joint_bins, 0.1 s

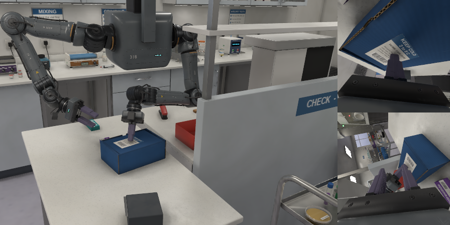R joints 46 111 -117 132 25 27 -44, 268 -328 208, 66 67 -35, -25 -24 -94, 40. L joints 22 3 -78 107 8 -86 39, 315 -176 111, 42 -29 -86, 57 82 0, 0. Torso joints 558. Base. Camera 1504 -616 725, -82 44 -36, 46 89 3

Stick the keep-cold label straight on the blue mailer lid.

128 128 128 128 128 128 128 109 130 127 127 128 129 128 129 0 128 128 128 128
